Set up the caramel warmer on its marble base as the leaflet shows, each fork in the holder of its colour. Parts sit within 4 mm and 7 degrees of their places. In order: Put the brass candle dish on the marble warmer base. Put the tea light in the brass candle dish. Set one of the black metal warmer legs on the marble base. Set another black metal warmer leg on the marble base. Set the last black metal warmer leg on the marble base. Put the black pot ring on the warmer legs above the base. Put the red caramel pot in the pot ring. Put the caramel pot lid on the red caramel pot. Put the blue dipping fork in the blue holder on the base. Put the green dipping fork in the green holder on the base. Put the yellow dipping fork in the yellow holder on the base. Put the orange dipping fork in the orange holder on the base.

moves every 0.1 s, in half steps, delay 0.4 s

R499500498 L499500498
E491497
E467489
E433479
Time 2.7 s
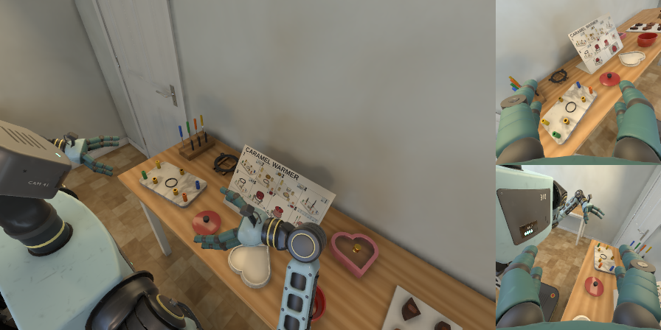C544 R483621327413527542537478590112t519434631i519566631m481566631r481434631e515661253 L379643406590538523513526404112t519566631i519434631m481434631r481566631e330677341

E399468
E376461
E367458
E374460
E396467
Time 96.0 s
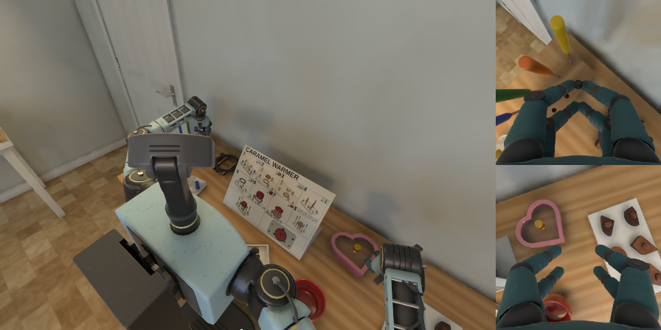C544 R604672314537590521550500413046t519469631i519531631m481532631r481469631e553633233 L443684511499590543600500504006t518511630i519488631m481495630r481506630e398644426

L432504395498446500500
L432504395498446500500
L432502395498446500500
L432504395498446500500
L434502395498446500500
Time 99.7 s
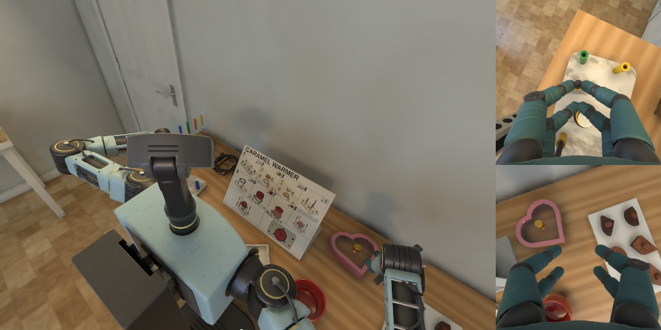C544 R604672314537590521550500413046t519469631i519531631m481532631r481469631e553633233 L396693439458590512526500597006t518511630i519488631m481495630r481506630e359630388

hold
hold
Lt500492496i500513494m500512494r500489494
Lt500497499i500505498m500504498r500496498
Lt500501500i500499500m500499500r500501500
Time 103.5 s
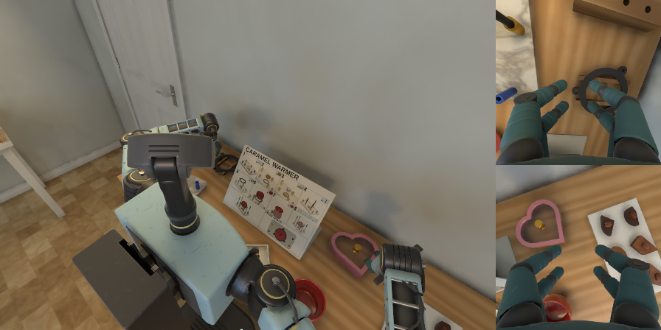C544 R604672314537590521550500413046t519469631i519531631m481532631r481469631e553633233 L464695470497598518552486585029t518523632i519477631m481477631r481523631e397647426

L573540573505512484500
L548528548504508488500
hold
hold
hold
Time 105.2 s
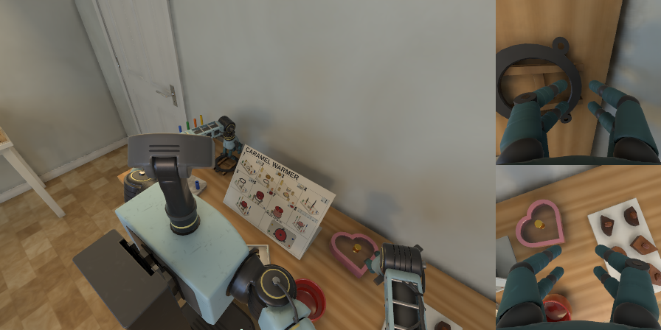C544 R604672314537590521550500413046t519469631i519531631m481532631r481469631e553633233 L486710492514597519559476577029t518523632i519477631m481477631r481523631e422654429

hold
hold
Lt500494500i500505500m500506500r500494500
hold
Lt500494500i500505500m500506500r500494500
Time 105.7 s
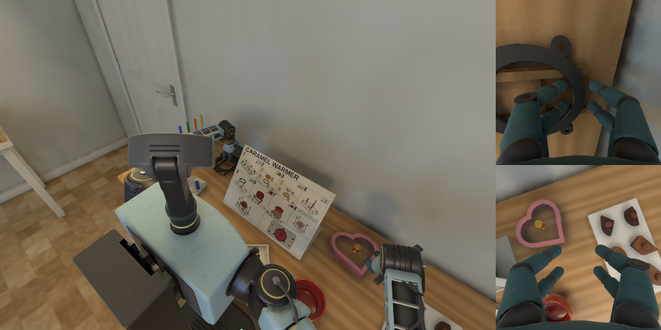C544 R604672314537590521550500413046t519469631i519531631m481532631r481469631e553633233 L486715492514597519559476577029t518523632i519477631m481477631r481523631e422656429

Lt500494500i500505500m500506500r500494500
Lt500494500i500505500m500501500r500494500
Lt500499499i500505500m500500499r500494499
Lt500493497i500509497m500512496r500491496
Lt500483491i500525488m500528486r500476487
Lt500475486i500536478m500538477r500465478
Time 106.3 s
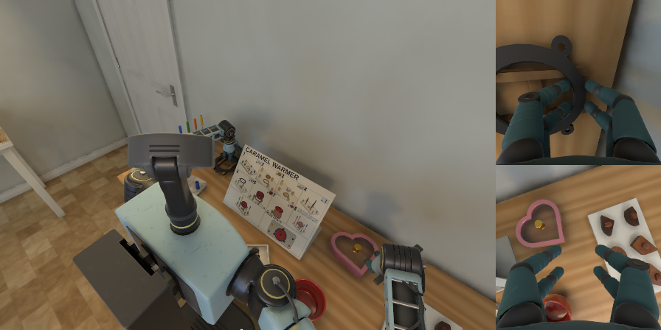C544 R604672314537590521550500413046t519469631i519531631m481532631r481469631e553633233 L486715492514597520559476577017t518515632i519482631m481482632r481516632e422656429

Lt500480490i500529484m500531483r500472484
L498502500t500483492m500529484
Lt500482491i500523487m500525486r500473484
Lt500481490i500524486m500526485r500472483
Lt500480490i500525485m500527484r500471482
Lt500480489i500526484m500528483r500470481
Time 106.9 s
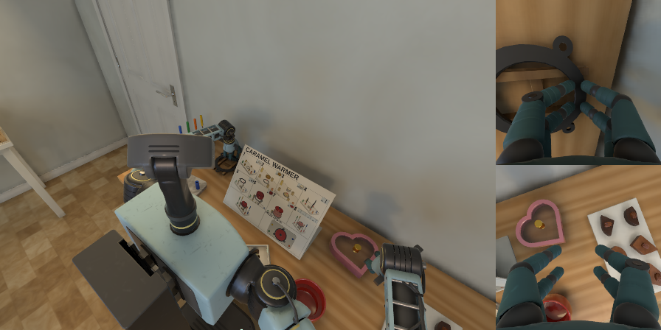C544 R604672313537590522550500413046t519469631i519531631m481532631r481469631e553633233 L486714492514597520559476577004t519511629i519490628m481491628r481511630e422655429

Lt500479488i500527483m500529482r500469479
Lt500478488i500528482m500530481r500468478
L498502502i500529481m500530480r500467477
L498486500t499477487i500530480m500531479r500466476
L498466500500502500500t499476486i500531479m500532478r500465475
L492442494500504500500t499478488i500528482m500530481r500468478
L481424483500508500500t499477487i500529480m500531479r500467477
L455414462498518500500t499476486i500531479m500532478r500465475
L436412446498528500500
L418412435498534502500
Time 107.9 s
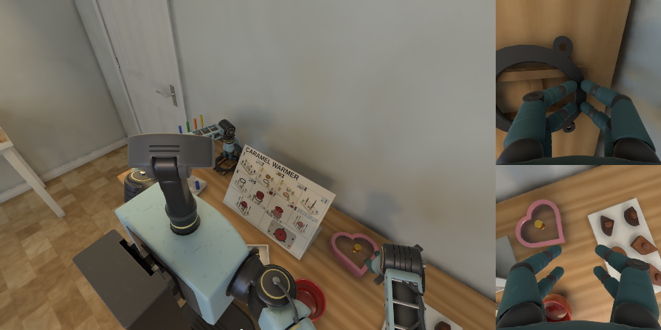C544 R604672314537591521550500413046t519469631i519531631m481532631r481469631e553633233 L486713492514597520559476577004t519511629i519490628m481491628r481511630e422655429

L409414426498538502500
L405416422498542502500
L403420420498544502500
L401428416498544502500
L397438414498546502500
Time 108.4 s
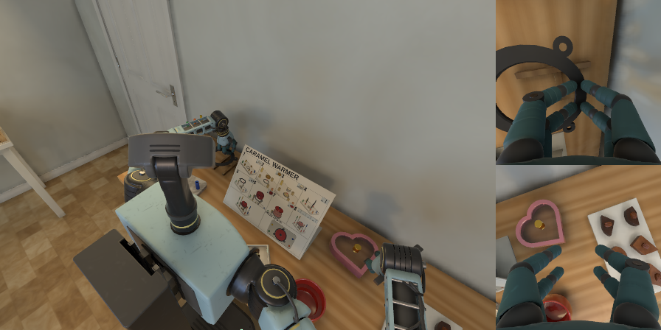C544 R604672314537590521550500413046t519469631i519531631m481532631r481469631e553633233 L478698485517597518568475569004t519511629i519490628m481491628r481511630e408650428

L393450410496548504500
L389464408496548504500
L388478406496550504500
L388490406498550504500e406456398
L388498404498550502500
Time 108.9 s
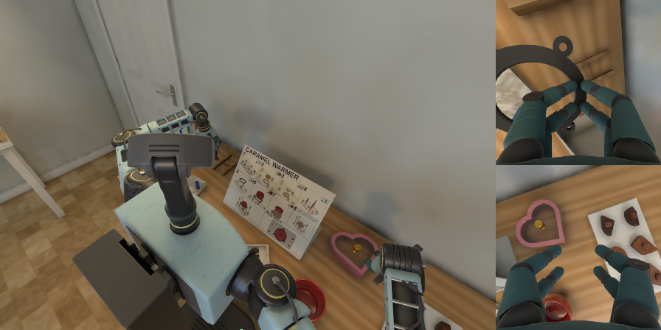C544 R604672314537590521550500413046t519469631i519531631m481532631r481469631e553633233 L459683470521597513585475547004t519511629i519490628m481491628r481511630e385643420

L392504406496548502500
L409518420496542502500
L430528439496532502500
L457526462498520502500
hold
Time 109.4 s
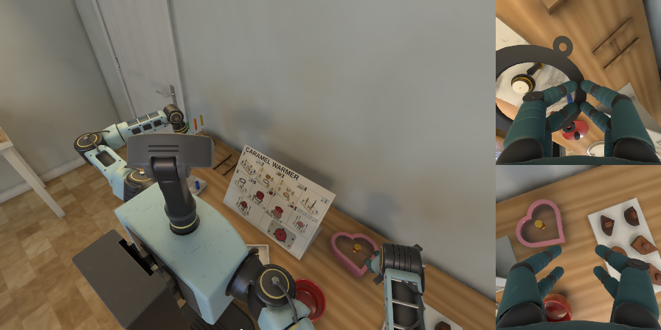C544 R604672314537590521550500413046t519469631i519531631m481532631r481469631e553633233 L438679452522597506596477517004t519511629i519490628m481491628r481511630e366634402

hold
hold
hold
L498498498
hold
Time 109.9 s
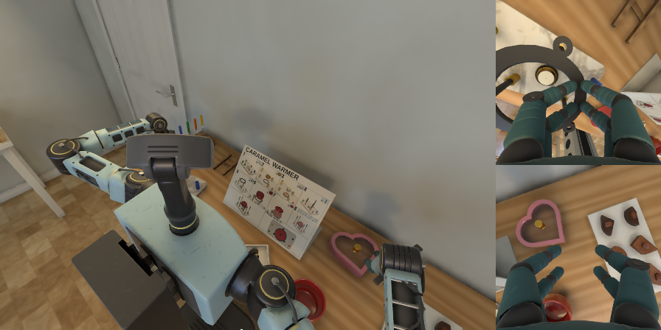C544 R604672314537590521550500413046t519469631i519531631m481532631r481469631e553633233 L425683441522597500597478497004t519511629i519490628m481491628r481511630e358629387

L498498498500500502500
L498498498500500500500
L498498496500500498500
L498500494
L498504494500500498500
L498508496
L498512498
L498514498
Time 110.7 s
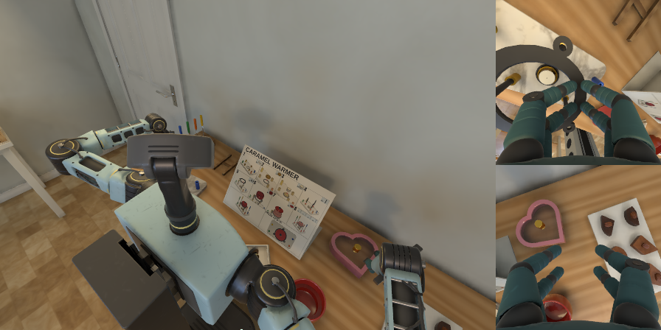C544 R604672314537590521550500413046t519469631i519531631m481532631r481469631e553633233 L424684440523597499597477497004t519511629i519490628m481491628r481511630e358629386

L498514498
L498514498
L500512498
L500512498
L500512498
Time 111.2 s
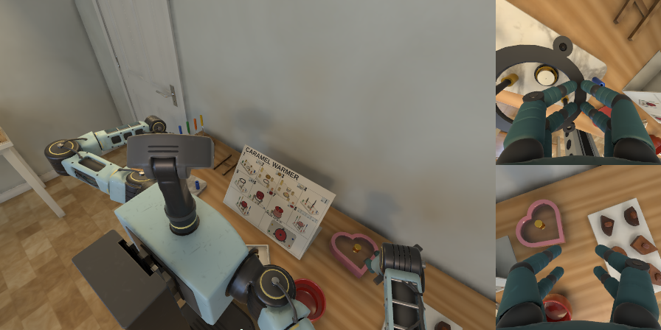C544 R604672314537590521550500413046t519469631i519531631m481532631r481469631e553633233 L424686440524597499597476497004t519511629i519490628m481491628r481511630e358629386

L500510498
L498506498
hold
hold
hold
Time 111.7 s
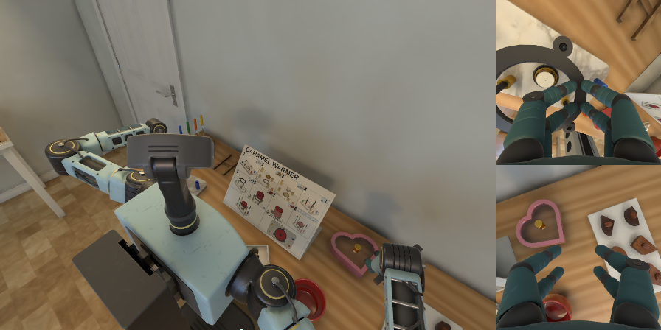C544 R604672314537590521550500413046t519469631i519531631m481532631r481469631e553633233 L424689440524597499597476497004t519511629i519490628m481491628r481511630e358629386

hold
L500502500500500500500t499479488i500528482m500529481r500468479
Lt499492495i500513493m500513493r500484491
Lt500507500i500493501m500493501r500505499
Lt500513502i500485503m500485503r500513501
Lt500514502i500482503m500482503r500514501
Lt500509502i500485503m500484503r500513502
Lt500503500i500494501m500494501r500505501
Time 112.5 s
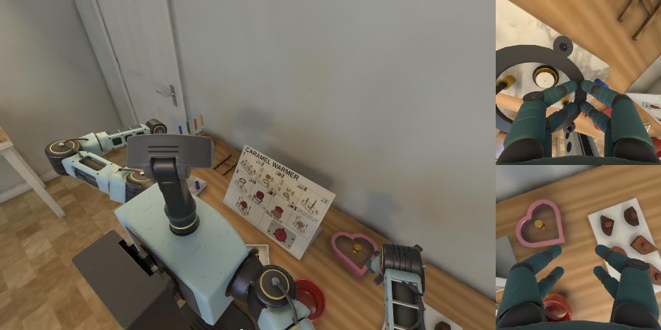C544 R604672314537590521550500413046t519469631i519531631m481532631r481469631e553633233 L424690440524597499597476497004t519511629i519491628m481491628r481511630e358629386

Li500500501m500499500
L498498498i500502500m500502500r500499500
Lt500499500
hold
hold
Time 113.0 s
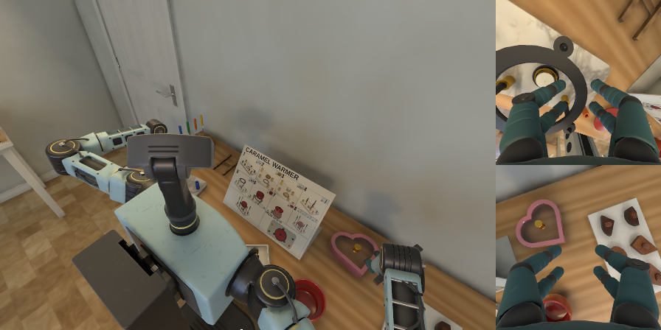C544 R604672314537590521550500413046t519469631i519531631m481532631r481469631e553633233 L424690440524597499597476497034t519525631i519474631m481474631r481525631e358629386

E492500
E470503
E437506
E403510
E377513
E364515
E366515
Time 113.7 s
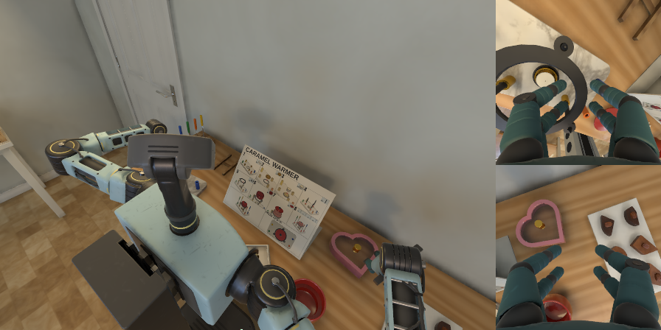C544 R604672314537590521550500413046t519469631i519531631m481532631r481469631e553633233 L424690440524597499597476497032t519524631i519476631m481476631r481525631e358629386

E383513
E413509
E449505
hold
hold
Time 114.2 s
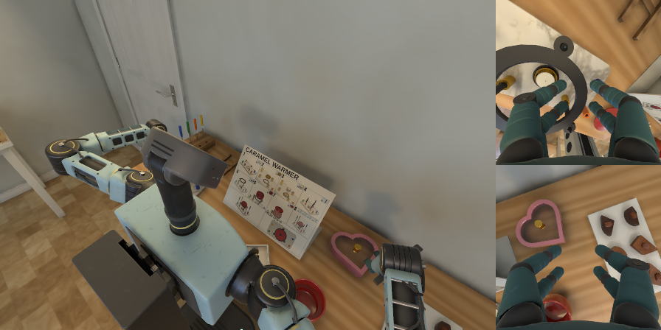C544 R604672314537590521550500413046t519469631i519531631m481532631r481469631e553633233 L424690440524597499597476497032t519524631i519476631m481476631r481525631e358629386

hold
hold
hold
hold
L500474500
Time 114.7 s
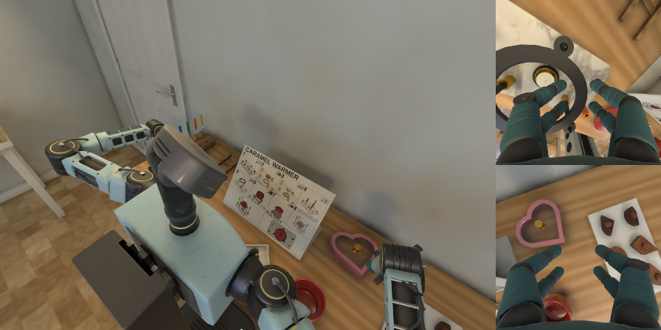C544 R604672314537590521550500413046t519469631i519531631m481532631r481469631e553633233 L424690440524597499597476497032t519524631i519476631m481476631r481525631e358629386

L500448500e498506499
L498420499e498508499
L500402497
L500386497
L500378497
L500386497
L500402497
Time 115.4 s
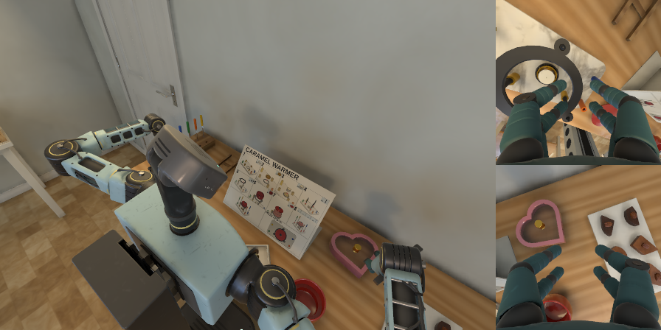C544 R604672314537590521550500413046t519469631i519531631m481532631r481469631e553633233 L424682440524597499597476497032t519524631i519476631m481476631r481525631e358629386

L498434499
hold
hold
hold
hold
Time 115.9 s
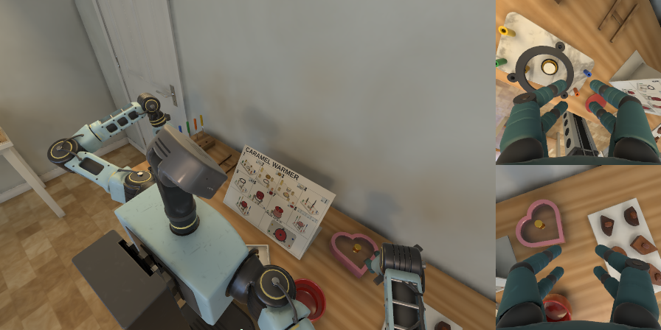C544 R604672314537590521550500413046t519469631i519531631m481532631r481469631e553633233 L424659440524597500597476497032t519524631i519476631m481476631r481525631e359630389

hold
B499502500
B496509500
L498500499 B491519500
B486528500
B481537500
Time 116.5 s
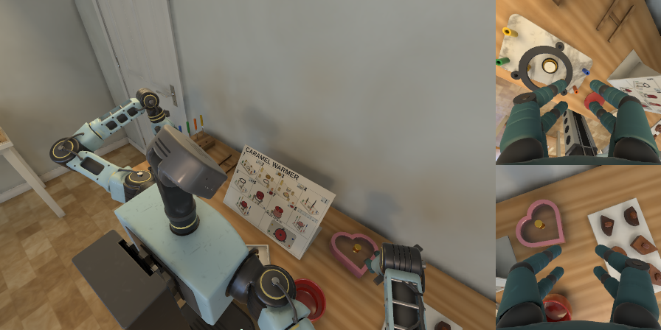C544 R604672314537590521550500413046t519469631i519531631m481532631r481469631e553633233 L424657440524597499597476497032t519524631i519476631m481476631r481525631e360630390

B478545500
B475552500
B473556500
B471559500
B470561500
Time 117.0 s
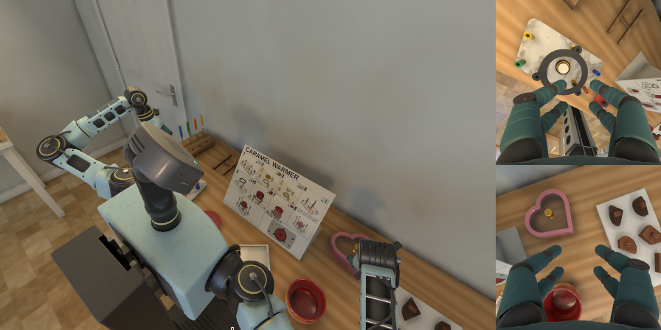C544 R586672317537590521550500413046t519469631i519531631m481532631r481469631e535633236 L407657443524597499597476497032t519524631i519476631m481476631r481525631e342630394

B470561500
B471560500
B472557500
B474552499
B478545499
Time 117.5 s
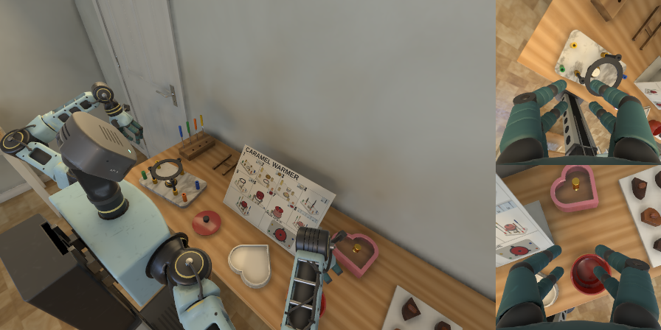C544 R555672324537590521550500413046t519469631i519531631m481532631r481469631e508633242 L376657450524597499597476497032t519524631i519476631m481476631r481525631e315630400

B482537500
B485529501
B490520500
B495511500
hold
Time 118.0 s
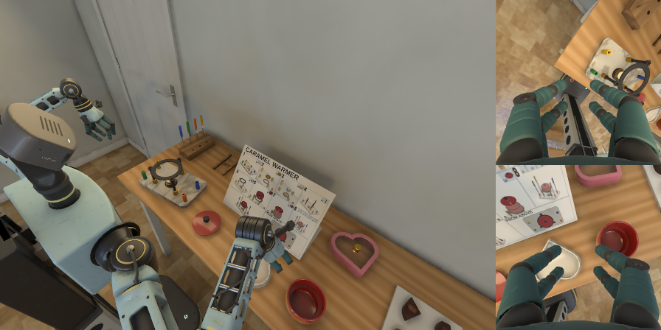C544 R524671330537590521549500413046t519469631i519531631m481532631r481469631e476633249 L345658456524597499597476497032t519524631i519476631m481476631r481525631e283630406

hold
hold
hold
hold
hold
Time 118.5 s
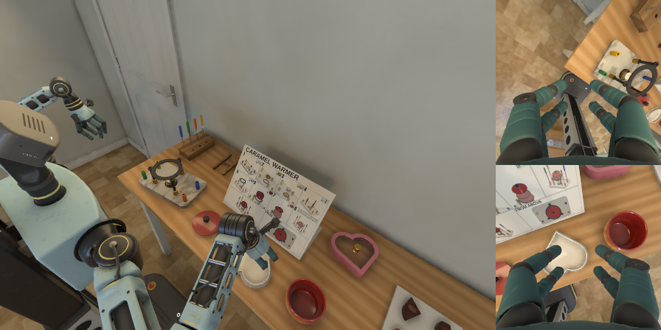C544 R517671332537590521550500413046t519469631i519531631m481532631r481469631e466633251 L337657458524597499597476497032t519524631i519476631m481476631r481525631e272630409

hold
hold
R502502497t500499500i500501500m500501500r500498501
R510508490500504500500t500487500i500513500m500513500r500486501
R521514483500508500500t500475500i500525500m500525500r500475500
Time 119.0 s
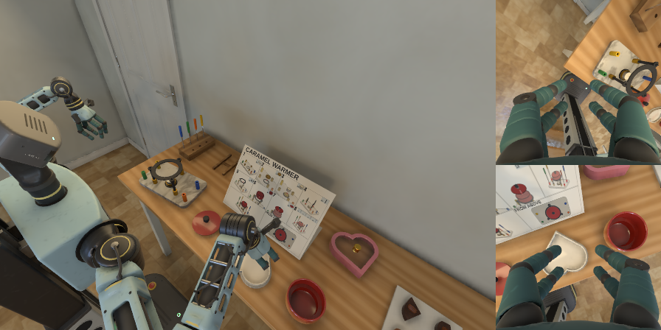C544 R517671332537590521550500413046t519469631i519531631m481532631r481469631e466633251 L337657458524597499597476497032t519524631i519476631m481476631r481525631e273630408

R530520478500510500500t500469500i500533500m500533500r500468500
R535524474501512498500m500525499r500475499
R540528471501514498500t500487499
R544532469501514498500i500505499
R547532465498516499500
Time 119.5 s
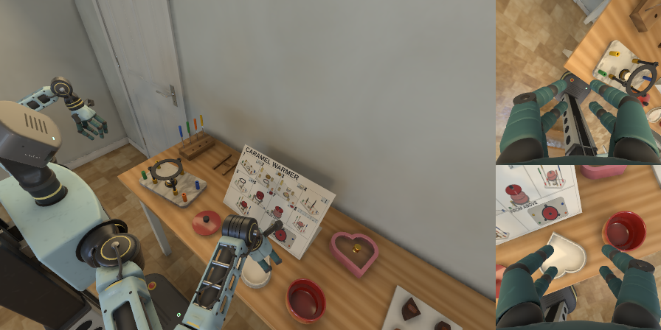C544 R519673330537591520547500412078t519452632i519546632m481546632r481454632e466633251 L337657458524597499597476497032t519524631i519476631m481476631r481525631e273630408

R548532467498516499500
R550534465498516499500
R550534465501516498500
R548534464501516498500
R548534464501518498500
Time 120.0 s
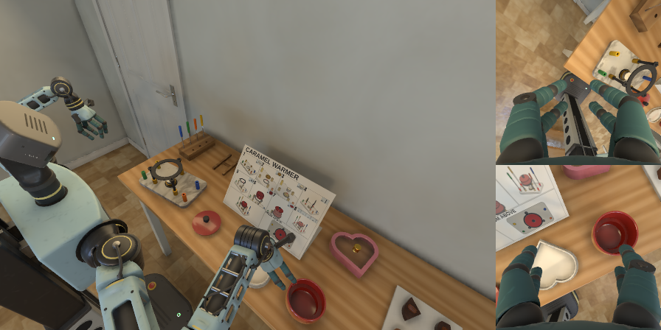C544 R528679325539590517539500408112t519434631i519566631m481566631r481434631e465632250 L337657458524597499597476497032t519524631i519476631m481476631r481525631e273630408

R547532465500516497500
R548532467498516499500
R548532467498516499500
R547534465498516499500
R542530469501516498500
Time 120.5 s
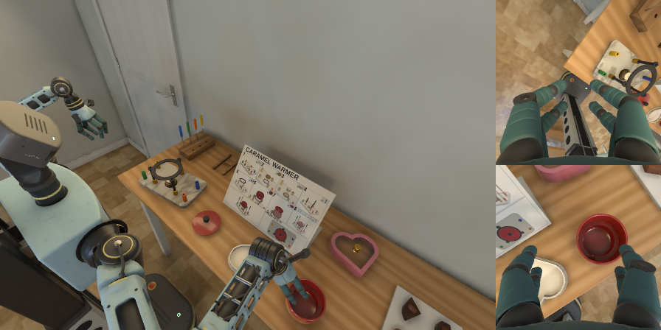C544 R538686318541590513528501404112t519434631i519566631m481566631r481434631e467632251 L337657458524597499597476497032t519524631i519476631m481476631r481525631e273630408

R535524474501514498500
R533522477501512498500
R529518479498510499500
R519512485e509508507
R512506491e505508504
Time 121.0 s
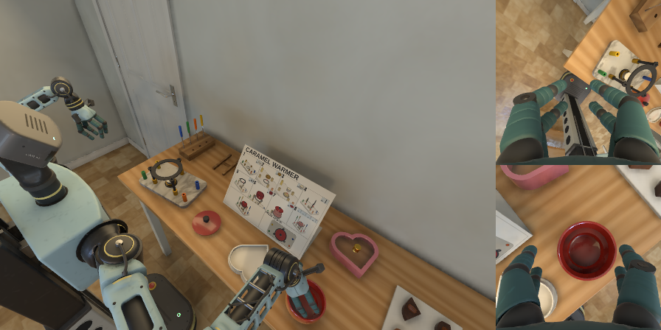C544 R548693311543590508517500401112t519434631i519566631m481566631r481434631e470633254 L337657458524597499597476497032t519524631i519476631m481476631r481525631e273630408

Re502506501
R500500497
hold
hold
hold
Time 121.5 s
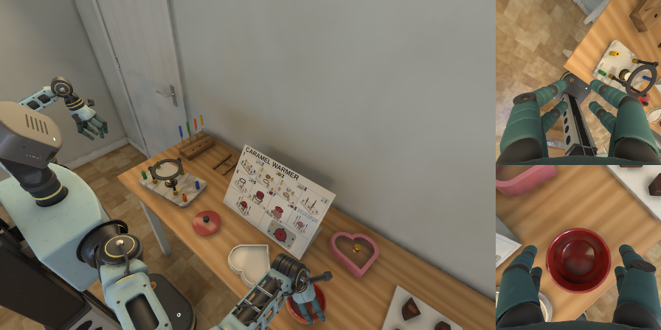C544 R552695308543590505513500401112t519434631i519566631m481566631r481434631e472634255 L338657458524597499597476497032t519524631i519476631m481476631r481525631e273631409

hold
hold
R501498498
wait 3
R498500499
Rt500496498i500505498m500505498r500495498
Rt500486493i500515493m500515493r500486493
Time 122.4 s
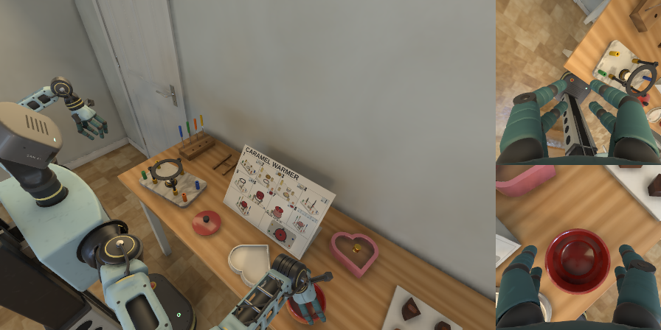C544 R552695308543590505513500401112t519434631i519566631m481566631r481434631e472634255 L337657458524597499597476497032t519524631i519476631m481476631r481525631e273631409

Rt500477486i500523486m500523486r500477486
Rt500477484i500524484m500524484r500476484
Rt500484488i500517487m500517487r500483487
hold
Rm500504496
hold
R498502499t500507505i500494504m500494504r500506504
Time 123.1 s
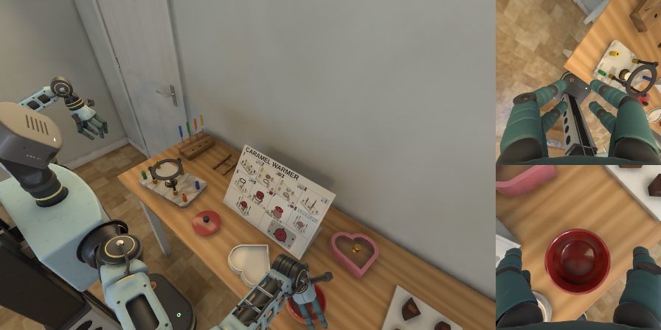C544 R552696308543590505513500401112t519413619i519585621m481585621r481415621e472634255 L337657458524597499597476497032t519524631i519476631m481476631r481525631e273631409

R497518500501500498500t500513508i500488507m500488508
R496536502i500489507r500506504
R496548502t500505503i500497502m500495503r500506504
R496550502i500499500r500502501
R497548500t500504502i500494503m500495503r500507504
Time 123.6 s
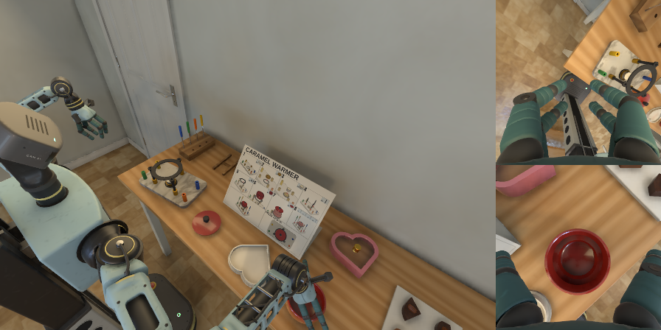C544 R552696308543590505513500401112t519409616i519592616m481592615r481410616e472634255 L337657458524597499597476497032t519524631i519476631m481476631r481525631e273631409

R497544500t500501501i500497501m500498501r500502501
R498530499t500503501i500497501m500496502r500504502
Rt500499499i500501499m500501499r500500499
R497506498t500499499m500501499
Rr500499499
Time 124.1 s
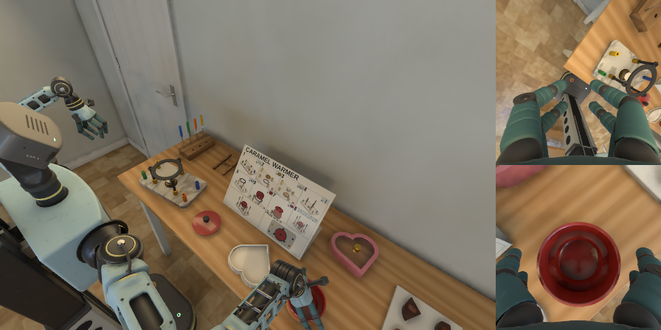C544 R552706309544590506512500401112t519419622i519581621m481582622r481418621e473634256 L337657458524597499597476497032t519524631i519476631m481476631r481525631e273631409

hold
hold
Rt500507505i500494505m500494505r500505505
R501500498t500513508i500488508m500487508r500512508
Rt500512508m500489508
Rt500511507i500487507m500486507r500514507
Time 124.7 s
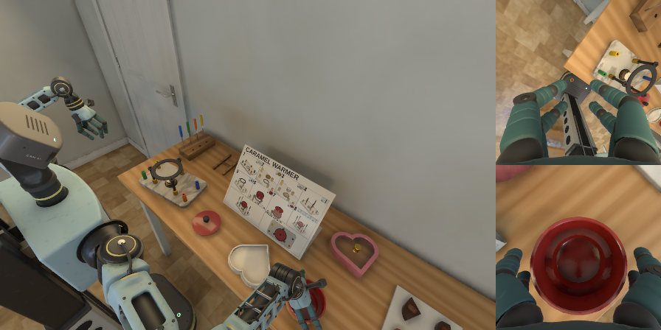C544 R552708309544590506513500401112t519418621i519581621m481582621r481419621e474634257 L337657458524597499597476497032t519524631i519476631m481476631r481525631e273631409

Rt500502501i500488504m500488504r500508503
R498500499t500503501i500496502m500494503r500504502
Rt500510503i500487505m500486505r500514505
Rt500517505i500477506m500478506r500525507
Rt500518506i500474507m500474507r500528507
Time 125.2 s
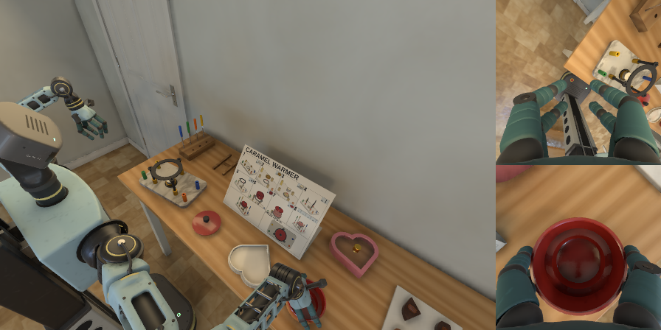C544 R552708308544590506513500401112t519429629i519569629m481569629r481430629e474634257 L337657458524597499597476497032t519524631i519476631m481476631r481525631e273631409

Rt500517505i500474506r500526506
R500496500t499516505i500474506m500476506
R499472502r500524506
R494444505502498501500
R474420520502490501500
R451408538500482500500e474496478
R426408559500472500500
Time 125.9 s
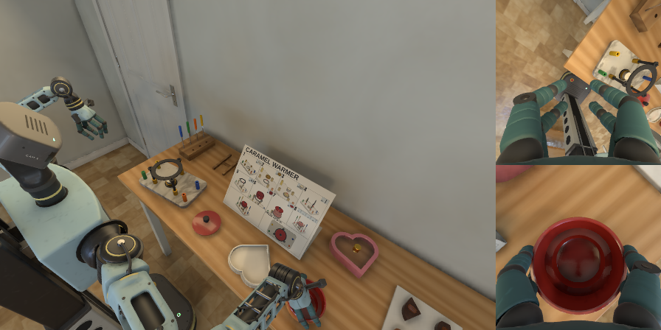C544 R552708309544590506513500401112t519432629i519568629m481568629r481433630e474634257 L337657458524597499597476497032t519524631i519476631m481476631r481525631e273631409

R413414574500466500500
R405422581500462500500
R404424585500460500500
R401424585500460500500
R401424585502460501500
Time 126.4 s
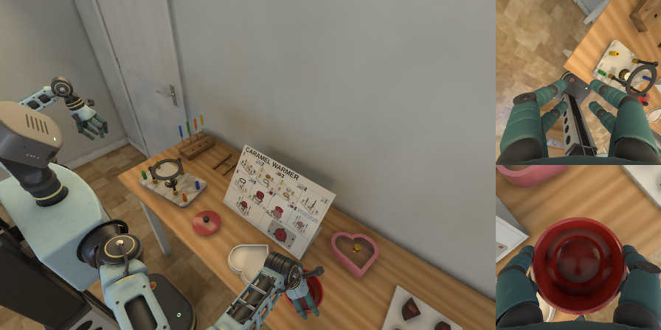C544 R544693315543590510522500403112t519432629i519568629m481567630r481433630e469633253 L338657458524597499597476497032t519524631i519476631m481476631r481525631e273630408

R398424586502460501500
R398426586502460501500e525508520
R400426587500458500500e536510528
R400428587500458500500e546514535
R399430589501460498500
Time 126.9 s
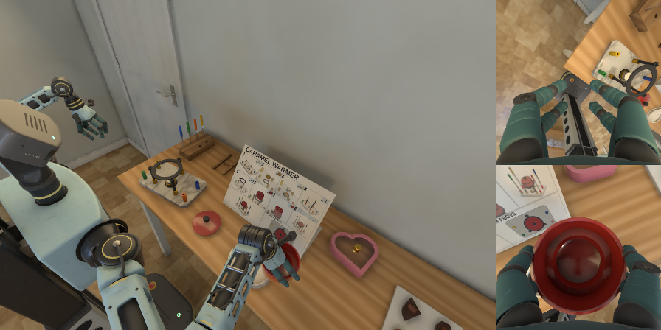C544 R526678332539590521547500412112t519432629i519568629m481567629r481433630e469633253 L338657458524597499597476497032t519524631i519476631m481476631r481525631e273630408

R397436590503462500500
R393444592502462501500
R392452594502462501500
R391462598502464501500t499517505i501475506m501478506r501524506
R390474600502466501500
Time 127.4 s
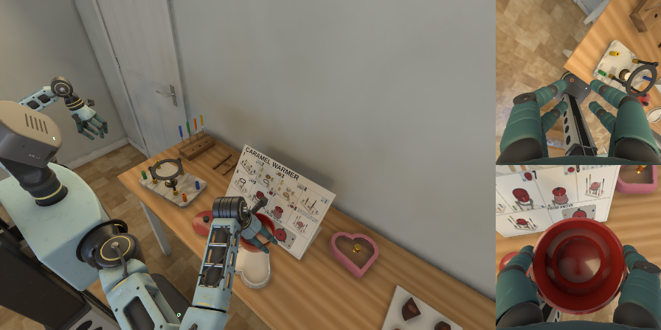C544 R508666348533590530567500426112t519432629i519568629m481567629r481433630e475634258 L337657458524597499597476497032t519524631i519476631m481476631r481525631e273630408

R389486601500470500500
R389494601500472500500e551498640
R389504601502472501500
R392512601503474500500
R392518601503476500500
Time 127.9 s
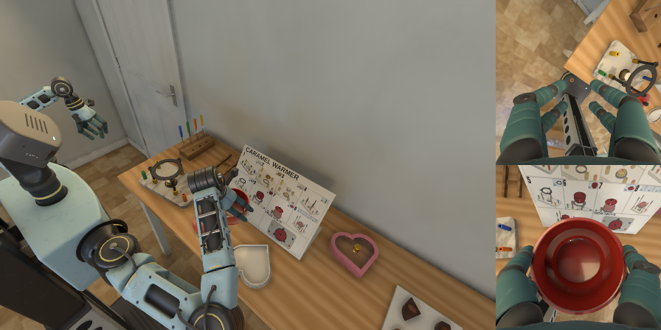C544 R485657369524589538584500446112t519432629i519568629m481567629r481433630e492636282 L337657458524597499597476497032t519524631i519476631m481476631r481525631e273630408

R392522601503476500500
R392522601502476501500
R393524599502476501500e475498637
R393522599502478501500
R393524599503478500500
